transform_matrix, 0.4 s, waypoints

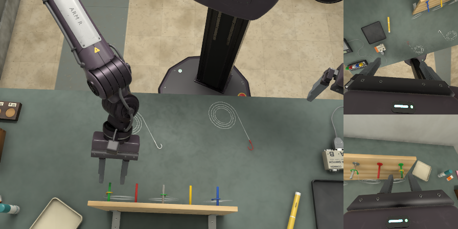R 656 -58 226, 71 14 -69, 39 -90 21, 42. L 359 336 468, 0 0 -100, 0 -100 0, 110. Camera 700 132 1028, -31 -15 -94, -43 90 0
right matrix: 0.592 0.390 0.706 0.656 0.418 -0.897 0.145 -0.058 0.689 0.209 -0.694 0.226; gripper: 0.042
left matrix: 1.000 0.000 -0.001 0.359 0.000 -1.000 -0.001 0.336 -0.001 0.001 -1.000 0.468; gripper: 0.110

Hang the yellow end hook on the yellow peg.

right matrix: 0.591 0.389 0.706 0.687 0.412 -0.899 0.150 -0.054 0.693 0.202 -0.692 0.199; gripper: 0.036
left matrix: 1.000 0.000 -0.001 0.360 0.000 -1.000 0.000 0.336 -0.001 0.000 -1.000 0.468
